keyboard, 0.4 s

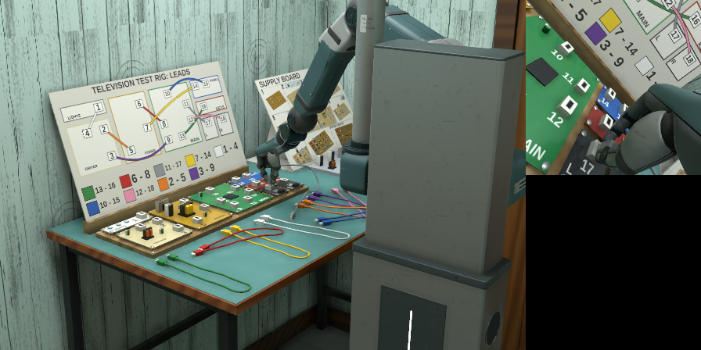R 19 645 1942, 5 98 18, -71 -9 70, 1, tips 14 35 125, 16 58 125, 6 45 63. Base. Camera 698, 0 31 95, 100 0 0

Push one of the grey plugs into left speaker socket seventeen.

> a2 f2 x1
